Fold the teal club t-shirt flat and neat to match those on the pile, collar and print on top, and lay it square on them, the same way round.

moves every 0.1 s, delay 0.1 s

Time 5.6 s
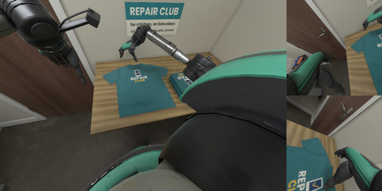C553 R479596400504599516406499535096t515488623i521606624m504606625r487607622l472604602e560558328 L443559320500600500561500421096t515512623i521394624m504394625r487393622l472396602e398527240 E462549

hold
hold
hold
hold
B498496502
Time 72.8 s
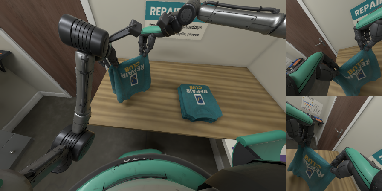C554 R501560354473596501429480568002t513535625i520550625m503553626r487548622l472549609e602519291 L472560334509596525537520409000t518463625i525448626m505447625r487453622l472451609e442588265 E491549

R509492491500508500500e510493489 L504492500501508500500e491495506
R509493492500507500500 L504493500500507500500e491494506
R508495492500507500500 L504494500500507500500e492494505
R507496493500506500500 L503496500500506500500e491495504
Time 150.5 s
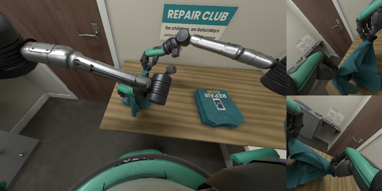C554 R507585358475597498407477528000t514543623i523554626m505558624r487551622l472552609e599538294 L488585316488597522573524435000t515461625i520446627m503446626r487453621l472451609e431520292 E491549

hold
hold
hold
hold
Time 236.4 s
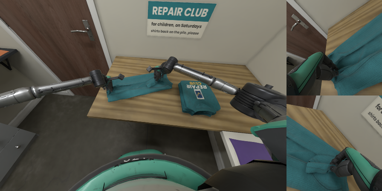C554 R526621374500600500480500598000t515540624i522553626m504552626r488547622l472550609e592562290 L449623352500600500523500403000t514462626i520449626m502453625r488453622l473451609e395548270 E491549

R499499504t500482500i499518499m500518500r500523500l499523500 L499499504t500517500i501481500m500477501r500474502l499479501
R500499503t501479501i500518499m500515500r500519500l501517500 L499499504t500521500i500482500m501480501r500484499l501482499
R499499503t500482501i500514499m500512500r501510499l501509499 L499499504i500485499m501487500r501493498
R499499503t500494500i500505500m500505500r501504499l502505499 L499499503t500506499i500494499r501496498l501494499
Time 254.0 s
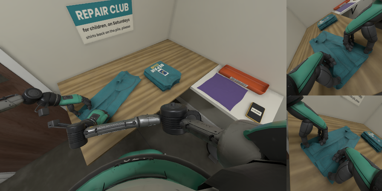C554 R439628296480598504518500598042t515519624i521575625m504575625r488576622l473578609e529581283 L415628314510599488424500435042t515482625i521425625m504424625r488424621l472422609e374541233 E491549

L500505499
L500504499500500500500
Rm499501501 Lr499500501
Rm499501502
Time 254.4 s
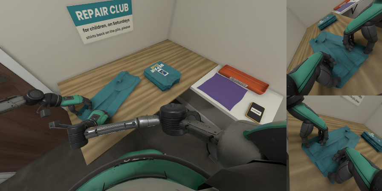C554 R439628297480598505518499598042t515519624i521575625m504575624r488576621l473578609e528581283 L415629314510599489424500435042t515482625i521425625m504426624r488425621l472422609e373541234 E491549

Lm499497501r499499501
R500503500
Rm500501502 Lt501499499
Lm500497502r500498500
Rm500501502 Lt501499500
Lm500496502
hold
Rt500502500i500498500m500498501r500497500l500498500 Lt500498500i500502500m500501501r500502500l500502500
Rt500505500i500496500m500495500r500495500l500496500 Lt500495500i500504500m500504501r500505500l500504500
R500504499i500496500r500495500 L499503499i500504500l500504500
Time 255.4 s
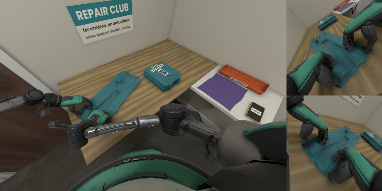C554 R439628297480598505518499598041t515519624i521575625m504575625r488575621l472578609e528581283 L415628314510599489424501435041t515481624i521425625m504426625r487425622l472423609e373541234 E491549

Rt500504500i500496500m500495500r500495500l500496500 Lt500496500i500504500m500505500r500505500l500505500
Rt500504500i500496500m500496500r500495500l500496500 L498504498t500496500i500504500m500505500r500505500l500505500
R500503499i500496500m500496500r500495500l500495500 Lt500496500i500504500m500505500r500505500l500505500
Rt500504500i500496500m500496500r500495500l500495500 Lt499496500i500504500m500504500r500505500l500505500
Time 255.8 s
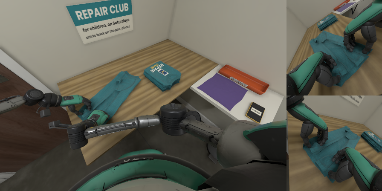C554 R439628297480598505518499598031t515524624i521569625m504570625r488569621l472572609e528581283 L415628314510599489424501435031t516477624i521430625m504431625r487431622l472429609e373541234 E491549

Rt500504500i500496500r500495500l500495500 L499504499t499495500i500504500m500504500r500505500l500505500
R500504499t500504500i500496500m500497501r500495500l500494500 Lt499495500i500504500m500504501r500505500l500506500
Rt500504500i500496500m500497501r500495500l500494500 Lt500495500i500505500m500504501r500505500l501506500
Rt500504500i500496500m500497501r500495500l500494500 Lt500494500i500505500m500504501r500505500l501506500
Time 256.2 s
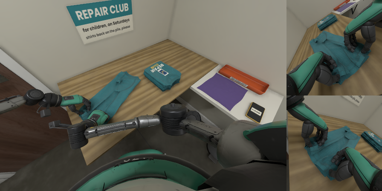C554 R439628297480598505518499598022t515528624i521565625m504566624r488564622l472566610e529581283 L415628314510599489424501435022t515473625i521435625m504436625r487436622l472435609e373541234 E491549

Rt500504500i500496500m499497501r500495500l500494500 Lt500494500i500505500m500505500r500505500l500506500
Rt500505500i500495500m499497501r500495500l500494500 Lt500494499i500505500m500502500r500506500l500506500
Rt500505500i500495500m500496501r500495500l500494500 L498504498t499493499i500505500m500499500r500506500l500506500
Rt500505500i500495500m500496501r500494500l501494500 Lt499493499i500506500r500506500l500506500
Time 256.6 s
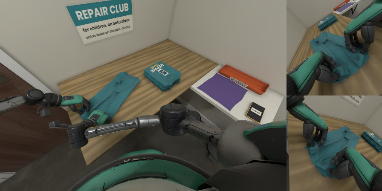C554 R439628297480598505518499598013t515533625i521560625m504562625r488558622l472558610e529581283 L415628314510599489424501435014t516469625i521441626m504439625r487442622l472443610e373541234 E491549

Rt500505500i500495500m500496501r500494500l501494500 Li500506499r500506499l500506500
R500504499t499505500i500495500m500496501r500494500l500495500 Lt500497499i500508499r500507499
Rt499506500i500495500m500496501r500494499 Lt500498500i500508499r501506499
R500504499t499507499i500494499m500496500r500495499 Lt500498499i499508498r501505500
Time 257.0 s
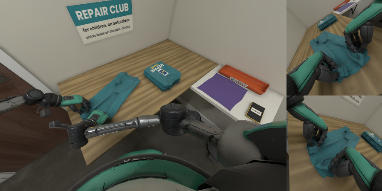C554 R439628297480598505518499598003t516537625i521554626m504557625r487552622l472551610e529581283 L415628314510599489424500435010t515467625i522445626m504438625r487448622l472450610e373541234 E491549

Rt500509499i500493498m500501500 Lt500492498i499506498m500501500r501500500l500496500
Rt500509497i500494498m500499499r500498500 Lt501480493i498511496m500504499l500497500
Rt501520492i499489495m500496498 Lt503470488i498515493m500506498
R500503499t503530486i498483493m500492497 Lt503468486i498518492m500507498
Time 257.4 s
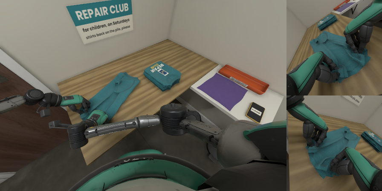C554 R439628297479598504518499598000t516539626i522553626m504556625r487548622l472549610e529581283 L415628314510599489424500435007t516466625i521448626m504440624r488449622l472448610e373541234 E491549

Rt503533484i497481492m500492497 L499503499
R500504500 Li501520491r500501500
Rm501494498 L499504499t503471487i497520491m500505498l500501500
Rt505521489 Lr500502500
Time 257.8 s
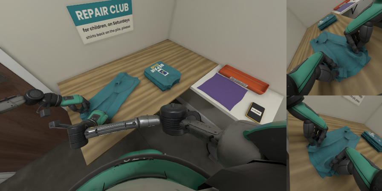C554 R439628296479598504518500598000t513550622i523548625m504552624r487547621l472549610e529581283 L415628314510599489424500435002t516462624i522446627m504443624r488449622l472448610e374541234 E491549

Rt505521489 Li498521491
Ri497485493
hold
R499504500 Lt503471486l500501500
Lm500505498
hold
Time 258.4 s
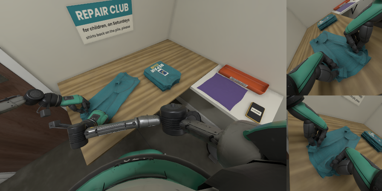C554 R439628297479598504518499598000t512551621i521549625m504552624r487547621l472549610e529581283 L415628314510599489424500435002t516461624i523446627m504443624r488450622l472449610e373541234 E491549

R500503500
hold
R500504500
hold
L499503499
hold
L499504499
hold
hold
Lm501505498
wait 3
R500500501
R500501500t505515492i499489495m500497498r500504501l499503500
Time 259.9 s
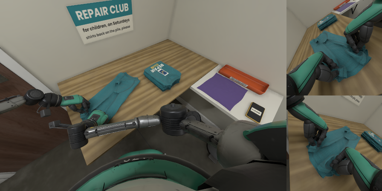C554 R439628297480598504518499598000t512551621i521549625m504552624r487547621l472549610e529581283 L415628314510599489424500435002t517461624i523446627m504443624r488450622l472450610e373541234 E491549

Rt503494500i500505500m500507500r499514502l498512501
Rt503478503i501523501m500519502r499523501l499524501
Rt503468504i501524501m500523502r499525500l501524500
Rt503470504i500522500m500519500r501521499
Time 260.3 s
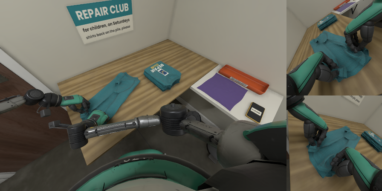C554 R439628296479598504518500598007t514540622i521560626m504563625r487562622l470567611e529581283 L415628314510599489424500435002t517461624i523446627m504443624r488450622l472450610e374541234 E491549

Ri499517498m500514499r502515498l502507499
Ri499508499m500510500r502510499l501503499
Ri500502500
Ri500497501r499498501
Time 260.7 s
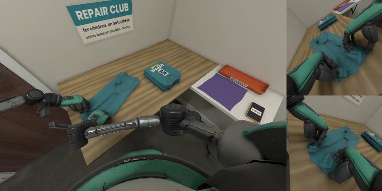C554 R439628296480598504518500598046t515518625i521580624m504579624r489581620l472578610e529581283 L415628314510599489424500435002t517461624i523446627m504443624r488451622l472450610e374541234 E491549

Rr499495501
Rm500502501
Rt500505499l500498500
Rt501509499i500497500m500499501r500496500
Rt501511498i500496499
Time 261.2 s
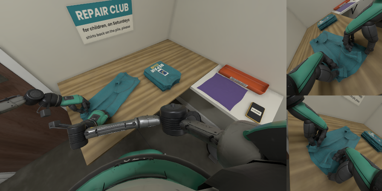C554 R439628296480598504518500598045t515518624i521577625m504580624r488578621l472578609e529581283 L415628314510599489424500435002t517461624i523446627m504443624r488451622l472450610e374541234 E491549

R500499501500500499500t501507499m500498500r500496500l500498500
R499497500501499498500t500502500i500498500m500498500r500496500l500497500
R498494500502499498500t499499500
R498492500502500498500t499498501r500498500l500498500
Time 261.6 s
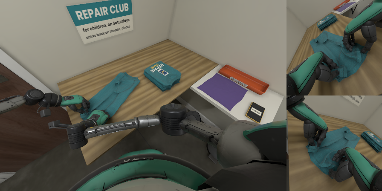C554 R439628296481598505518499598033t516528623i521573625m504578625r488573622l472575609e528581283 L415628314510599489424500435002t517461624i523446627m504443624r488451622l472450610e374541234 E491549

R498492501502500498500r500498500l500498500
R499493501502500498500t500498501
Rt500492500i500502500m500498500r500505500l500505500
R499498500t500492500i500503500m500499500r500506500l500506500
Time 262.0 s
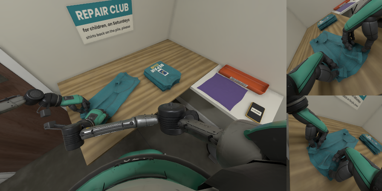C554 R439625297484598508517495598034t515526624i521573625m504577625r488571621l472573609e526579283 L415628314510599489424500435002t517461624i523446627m504443624r488451622l472450610e374541234 E491549

Ri500503500
hold
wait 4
R499500501
hold
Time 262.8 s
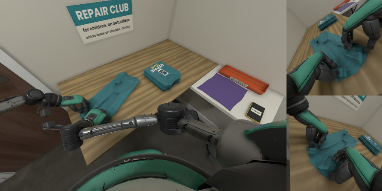C554 R439624297484598508517495598043t515518624i521576625m504576625r488577622l472578609e526579283 L415628314510599489424500435002t517461624i523446627m504443624r488451622l472450610e374541234 E491549

hold
hold
R500502501
R499503503501499500500
R499506504501498500500
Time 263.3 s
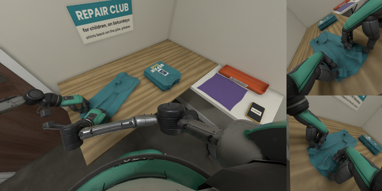C554 R439625297484598508517495598043t515518624i521576625m504576625r488577622l472578609e526579283 L415628314510599489424500435002t517461624i523446627m504443624r488451622l472450610e374541234 E491549

R499508504502497500500
R500510503
R499511502
R499510501
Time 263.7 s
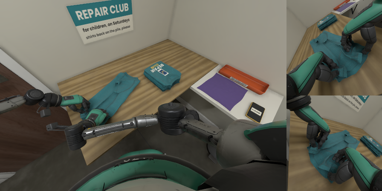C554 R438628298484598510514493599043t515518624i521576625m504576625r488577622l472578609e527580283 L415628314510599489424500435002t517461624i523446627m504443624r488451622l472450610e374541234 E491549

R499508500
R500507501500500500500t501499501m500501501
R500505501
Rt501498501
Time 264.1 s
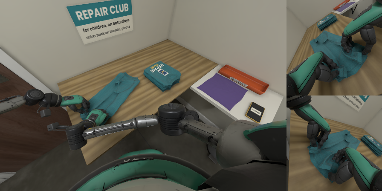C554 R438629299483598509514493599043t514518624i521576625m504576625r488577622l472578609e526580283 L415628314510599489424500435002t517461624i523446627m504443624r488450622l472450610e373541234 E491549

R500504501
hold
R500504501
Rt502498501
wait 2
Rt501499500
R500504500t501505500i500495500m500495500r500495500l500495500
Rt500505500
Rm500495500r500495500l500495500
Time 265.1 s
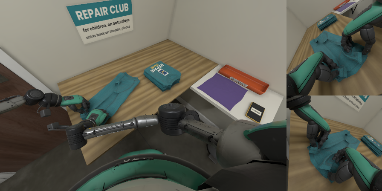C554 R438628298483598509514493599042t515519625i521575625m504575625r488576622l472577609e527580283 L415628314510599489424500435002t517461624i523446627m504443624r488451622l472450610e373541234 E491549

R500503501t500505500i500496500m500495500r500495500l500495500
Rt500505500i500496500m500495500r500495500l500495500
Rt500505500i500496500m500495500r500495500l500495500
R500504501t499506500i500496500m500495500r500495500l501495500
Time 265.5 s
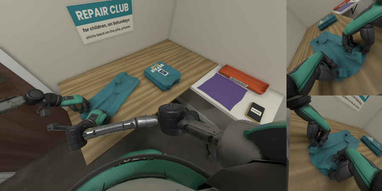C554 R438628298483598509514493599031t516524625i521569625m504569625r488568622l472570609e527580283 L415628314510599489424500435002t517461624i523446627m504443624r488451622l472450610e373541234 E491549

Rt499506500i500496500m500495500r500495500l501494500
Rt499506499i500496500m500495500r500495500l500494500
Rt499506499i500495500m500495500r500495500l500495500
Rt500505500i500495500m500496500r500495500l500495500
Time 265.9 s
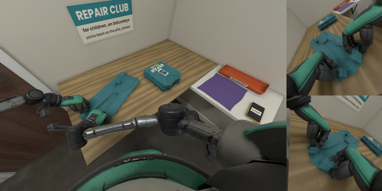C554 R438628299483598510514493599019t515530625i521564625m504563625r488562622l473563609e527580283 L415628314510599489424500435002t517461624i523446627m504443624r488451622l472450610e373541234 E491549

Ri500495500m500496500r500495500l500495500
Rt500504500i500495500m500496501r500495500l500495500
Rt500506500i500495500m500496501r500495500l500495500
Ri500494500m500498501r500495500l500494500
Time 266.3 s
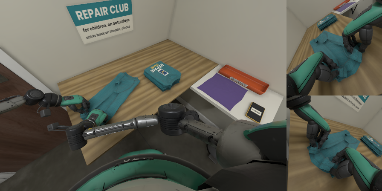C554 R438628299483598510514492599010t516534625i521559626m504559625r488556622l472557609e527580283 L415628314510599489424500435001t517461624i523446627m504443624r488451622l472450610e373541234 E491549

Rt499506500i500494500m500501500r500495500l500494500
Rt499508499i500493499r500495500
Ri500492498r500495500
Rt500511497m500499500r500499500l501501500
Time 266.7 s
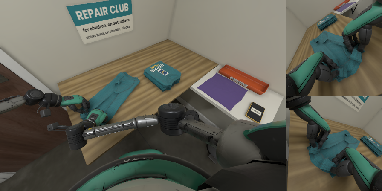C554 R438628299483598510514492599006t516536626i521555627m504558625r488550622l472550610e527580283 L415628314510599489424500435001t517461624i523446627m504443624r488451622l472450610e373541234 E491549

Rt501522492i499487495m500495499
Rt503532485i498482492m500492497
Rt503534484i498480491m500492497
Rr500499499
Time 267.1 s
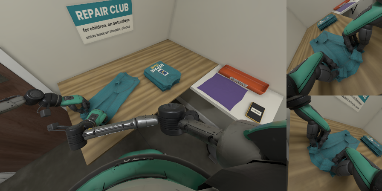C554 R438628299483598510514492599002t516539625i522555627m504556624r488550622l473551610e527580283 L415628314510599489424500435001t517461624i523446627m504443624r488451622l472450610e373541234 E491549

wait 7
R501504500
hold
hold
hold
R501505501
hold
R501504500
hold
hold
hold
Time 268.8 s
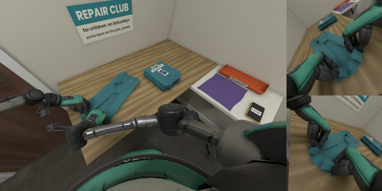C554 R438628298483598510514492599002t514539625i517555626m504556624r488549621l473551610e527580283 L415628314510599489424500435001t517461624i523446627m504443624r488451622l472450610e374541234 E491549

hold
R502500501 L499499499500499499500
R503495501 L499494499
R504490502499500500500 L499490500501499498500
R504486502 L501487501501500498500
R505484503 L501485502502500497500i496522491
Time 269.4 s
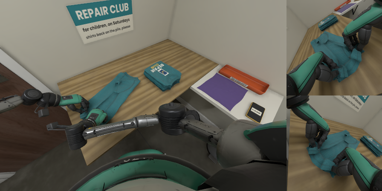C554 R439626298483598509514493599002t514539625i517555626m504556624r488549621l473551610e528580283 L415626314511599490424502434001t517461624i523446627m504443624r488451622l472450610e373540232 E491549

R504483503 L502483503502499497500
R504484504 L502484503m500505498
R505484506 L503484505501499498500t503470486r500501499
R507484509501501500500 L504483508502499498500
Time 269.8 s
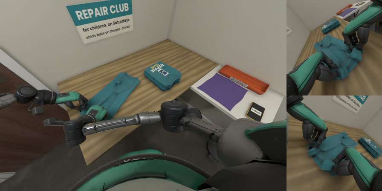C554 R440620300483598509514493599002t514539625i517555626m504556624r488549621l473551610e529579285 L416620315515599492425506434001t516461624i521446627m504444624r488451622l472450610e373539230 E491549

R508483511502501500500e506493510 L506482511502499498500m500505498
R509483514503500500500 L508483513
R510482516503500500500 L510483516501499498500
R512483519e510487514 L511483520502499498500
